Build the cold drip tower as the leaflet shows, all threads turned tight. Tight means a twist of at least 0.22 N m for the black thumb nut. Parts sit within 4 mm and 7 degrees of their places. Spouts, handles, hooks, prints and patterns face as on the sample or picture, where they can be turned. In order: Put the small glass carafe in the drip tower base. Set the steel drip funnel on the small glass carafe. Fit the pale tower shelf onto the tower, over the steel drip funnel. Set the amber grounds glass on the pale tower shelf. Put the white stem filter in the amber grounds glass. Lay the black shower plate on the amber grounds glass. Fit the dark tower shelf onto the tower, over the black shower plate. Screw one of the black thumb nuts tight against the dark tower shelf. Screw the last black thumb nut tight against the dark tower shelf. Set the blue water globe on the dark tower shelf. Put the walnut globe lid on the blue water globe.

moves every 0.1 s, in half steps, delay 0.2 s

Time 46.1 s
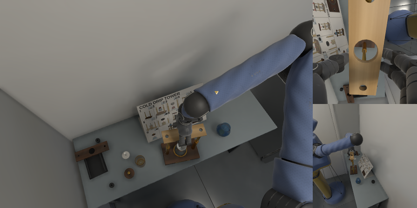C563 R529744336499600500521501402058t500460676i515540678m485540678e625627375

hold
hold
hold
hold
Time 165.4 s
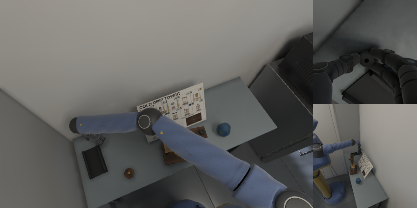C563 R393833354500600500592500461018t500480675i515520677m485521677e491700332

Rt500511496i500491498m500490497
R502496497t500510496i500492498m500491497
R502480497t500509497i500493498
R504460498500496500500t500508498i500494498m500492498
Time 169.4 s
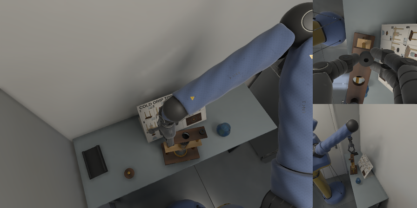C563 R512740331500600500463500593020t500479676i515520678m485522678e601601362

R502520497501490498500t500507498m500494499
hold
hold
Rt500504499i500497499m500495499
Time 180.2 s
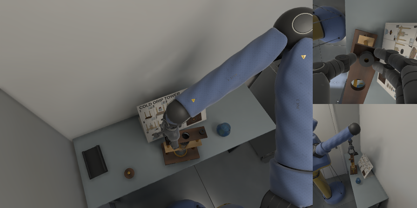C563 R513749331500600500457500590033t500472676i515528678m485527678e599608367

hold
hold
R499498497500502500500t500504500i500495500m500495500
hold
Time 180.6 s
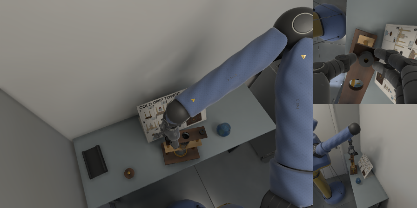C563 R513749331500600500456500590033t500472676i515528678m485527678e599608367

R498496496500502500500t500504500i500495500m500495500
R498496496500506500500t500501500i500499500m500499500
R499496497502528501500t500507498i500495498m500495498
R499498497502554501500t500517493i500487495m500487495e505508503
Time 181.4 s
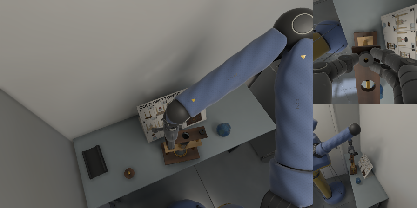C563 R513749332500600500509500600019t500478675i515519676m485520677e600609368

R497496498500596500500m500481493e509512508
R498496499500596500500t500525489i500483494
R498496499500594500500e508510505
R498496499500594500500
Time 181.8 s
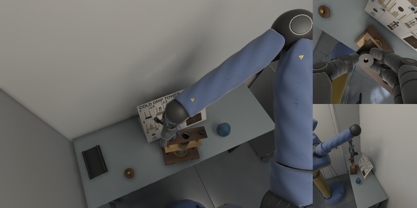C563 R513749332500600500572500570018t500479675i515519676m485520677e600611369

R498496499500594500500t500524490i500484494m500482493e508510505
R501496498501596498500t500523490
R501496498501596498500t500522490
R501496498500594500500i500485495m500483494e513512506
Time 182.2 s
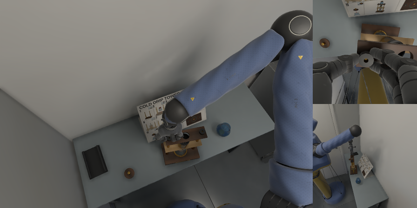C563 R513749332501600500600499507018t500479676i515519677m485520677e600613370

R501496498500594500500t500521491
R501496498501594498500i500486495m500484494
R501496498501594498500t500520491e506512506
R502496497500596500500t500520492
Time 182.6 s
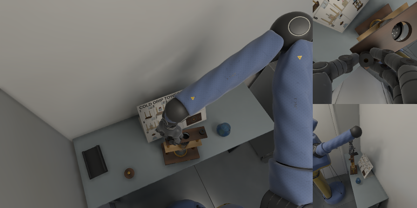C563 R513749332501600500580499440019t500479676i515519677m485520677e601615371

R502496497502596501500t500519492i500487495m500485494e513510506
R502496497500594500500
R502496497501594498500e507508504
R502496497501596498500
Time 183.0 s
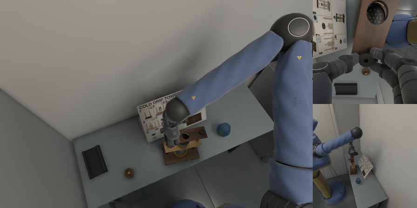C563 R513749333500600500522500403019t500478676i515519677m485520677e602617372

R502496494501594498500e508510505
R502496494500594500500
R502496494500596500500e510508504
R502496494500596500500
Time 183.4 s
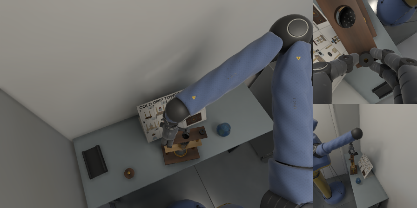C563 R513749333500600500453500412019t500478676i515519677m485520677e603619373

R500496493501594498500e506508506
R500494493501594498500
R499494494500596500500e507510504
R499496494500596500500
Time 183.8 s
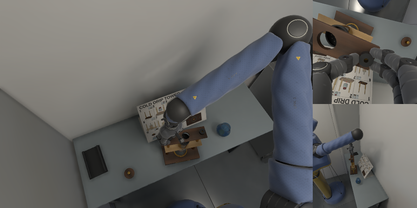C563 R514749332500600500407500463019t500478676i515519677m485520677e603620374

R499494494500594500500e508508503
R499494494500592500500
R499496494501580498500
R499494494501564498500e502508504
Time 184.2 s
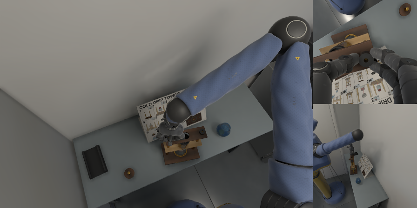C563 R514749332500600500405500532019t500479676i515519677m485520677e604622374

R498494496500536500500
R498494496500512500500
hold
hold
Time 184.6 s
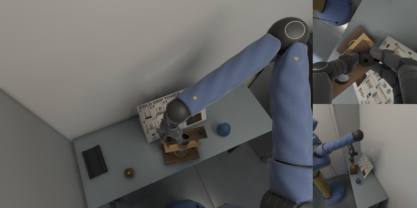C563 R514749332500600500419500559019t500478676i515519677m485520677e603623375

hold
Rm500485495
R499494497500498500500t500509497i500494498m500493498
R499494497500496500500t500499500i500501500m500501500
R499496494500496500500t500499500i500502500m500502500
R499496494500492500500t500498500i500503500m500503500
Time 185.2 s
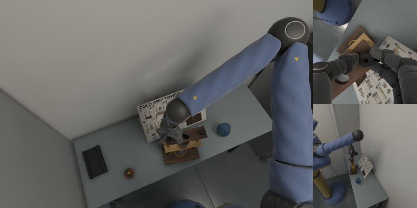C563 R514749332500600500418500558021t500477676i515520677m485521678e603623375

R499496497500470500500t500497500i500503500m500503500e507494497
R499496497500446500500i500503500m500503500
R499498497502424501500
R501498498500412500500t500498500i500503500m500502500e507502500
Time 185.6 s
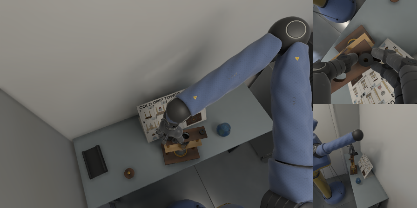C563 R513749332500600500408500539028t500474676i515523677m485524678e603621374

R501498498500406500500i500503500m500502500
R499498497500406500500t500498500m500502500e506496499
R499498497500406500500
R498498499500406500500e503498499
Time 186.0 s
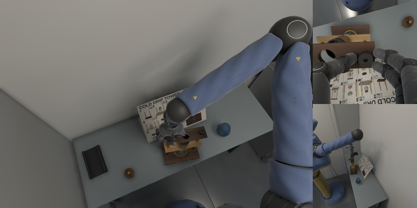C563 R514749332500600500404500472032t500472676i515526677m485527678e603621374

R499498497500406500500
R499498497500404500500e504494498
R499498497502406501500
R498496496502406501500e502494497
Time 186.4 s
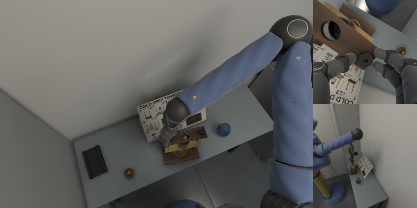C563 R514749332501600499445500416034t500471676i515527677m485527678e603619373

R498496496500406500500i500501500
R497498498500406500500e501494498
R497498498500406500500
R498498496500406500500e501494498
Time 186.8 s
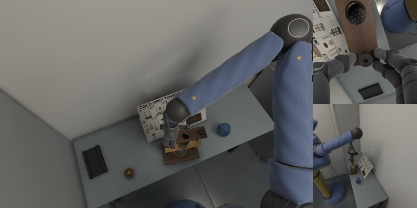C563 R513749333500600500513500401034t500471676i515528677m485527678e602617372

R499498494500404500500
R499498494500402500500e499496497
R498498496500402500500
R498498496499402502500e505494496
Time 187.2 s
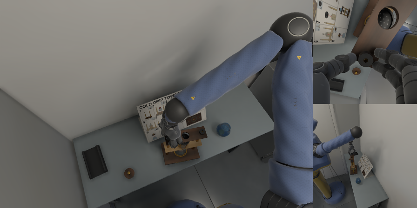C563 R513749332501600500575499434034t500471676i515528678m485527678e601615371

R499496494499402502500
R499496494502402501500
R499498494502400501500e499496497
R499498494500400500500
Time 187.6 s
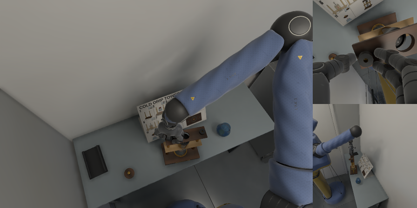C563 R513749332500600500600500501034t500471676i515528678m485527678e600614370

R499498494500402500500e502494497
R500498496500402500500
R500498496500402500500e504494498
R500498496500404500500
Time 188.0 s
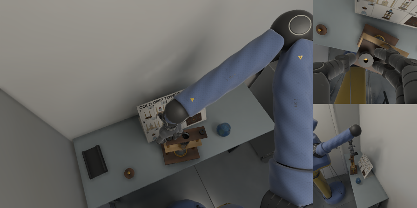C563 R513749332501600500573499568034t500471676i515528678m485527678e599611369

R500496496500404500500e506496499
R500496496500406500500
R502498497500406500500e507494497
R502498497500414500500
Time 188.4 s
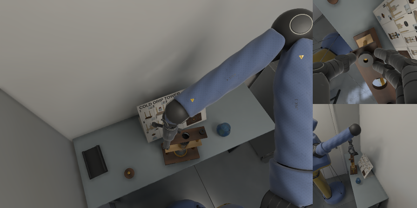C563 R513749332500600500510500600034t500471676i515528678m485527678e599610368

R500498496500424500500
R500498496500450500500e507500500
R499498497500480500500
R499496497500496500500
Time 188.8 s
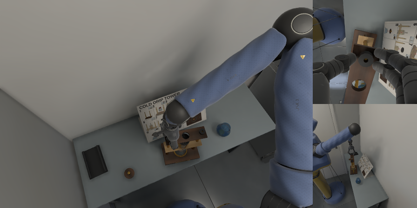C563 R513749331500600500458500591034t500471676i515528678m485527678e599608367

hold
hold
Rt500504500i500496500m500496500
hold
R498498496500502500500t500504500m500496500
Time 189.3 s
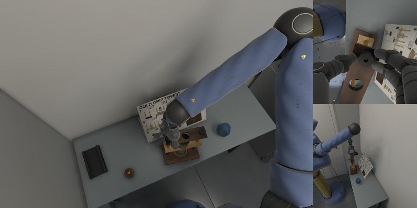C563 R513749332500600500456500590034t500471676i515528678m485527678e599608367

Rt500504500i500496500m500496500
R499498497500502500500t500504500m500496500
R499498497500502500500t500499500i500496500
R499498497500520500500t500506498i500497499m500496499
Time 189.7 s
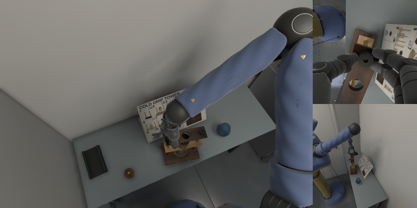C563 R513749332500600500457500590024t500476677i515522678m485522678e599608367

R498498496500544500500t500517493i500490496m500489495
R498498496500568500500t500527488i500483493m500481492e504508505
R498496496500584500500t500523490i500485494m500484494
R497496498501594498500t500524489i500484494m500483493e505508508
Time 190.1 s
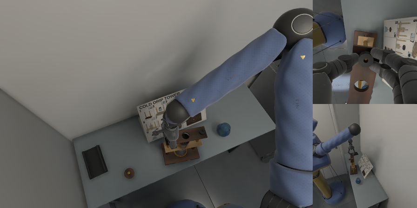C563 R513750331500600500485500599019t500478676i515520677m485519677e600609368

R497496498501596498500t500524489i500483494m500482493
R497496498502596501500e506510506
R498496499502596501500
R498494499500594500500e508510505
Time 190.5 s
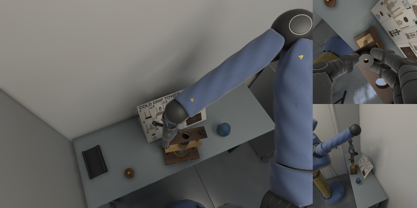C563 R513750332500600500553500585018t500479675i515520677m485519677e599611369

R498494499500594500500t500523490i500484494m500483494
R499496497500594500500e508510505
R499496497501596498500
R501494498501596498500t500522491i500485495
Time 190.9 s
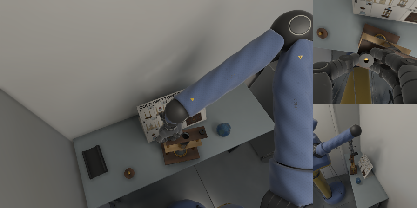C563 R512750332500600500595500531018t500479675i515520677m485519677e600613370

R501496498500594500500t500521491m500484494e511512505
R501496498502594501500
R502494497502594501500t500520492i500486495m500485494
R502496497500596500500t500519492i500487495m500485495e510512506
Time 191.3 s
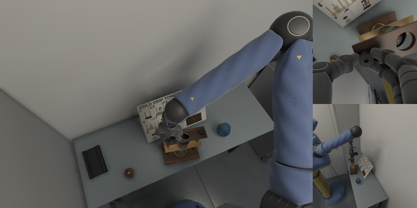C563 R513750332500600500592500462018t500479676i515520677m485519677e600614371

R499496497500596500500m500486495
R500494496500596500500t500518492e507510504
R500496496500596500500t500518493i500488496m500487495
R500496496500594500500e508510505
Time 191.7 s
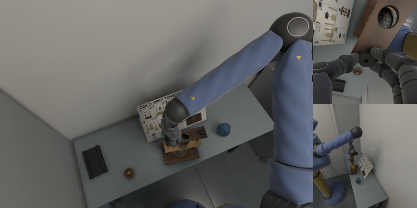C563 R513750333500600500544500410019t500479676i515520677m485519677e602616372

R500494496500594500500t500517493
R500496496501594498500e506512506
R500496496500594500500i500489496
R499494494500594500500m500488496e510510504
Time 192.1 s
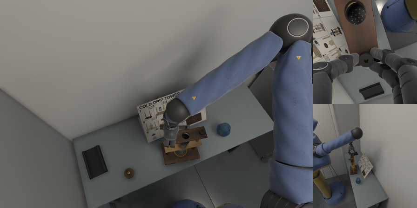C563 R513750333500600500476500403019t500479676i515520677m485519677e602618373

R499496494500594500500
R499496494500594500500e507508504
R499494494500594500500
R499494494500596500500e508508503
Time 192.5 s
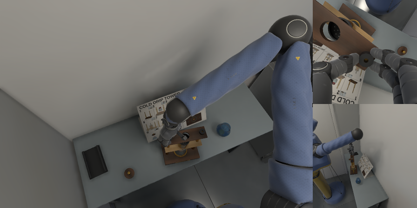C563 R514750332500600500424500435019t500479676i515520677m485519677e602620373

R499494494500596500500t500516494
R499494494500594500500
R498494496500594500500e507510504
R498496496500586500500i500490496m500489496
